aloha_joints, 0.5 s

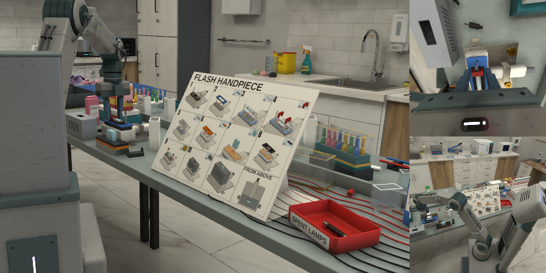R joints 25 28 -2 85 1 67 -47, 551 -244 80, 0 0 -100, 35 -94 -1, 37. Torso joints 401. Base. Camera -893 -50 384, 91 -34 -25, -34 -94 2
[0.442, 0.494, -0.028, 1.486, 0.017, 1.168, -0.829, 0.34, 0.401, 0.000, 0.000, 0.000]

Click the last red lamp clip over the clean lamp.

[0.485, 0.461, -0.037, 1.343, 0.018, 1.345, -0.877, 0.34, 0.401, 0.000, 0.000, 0.000]
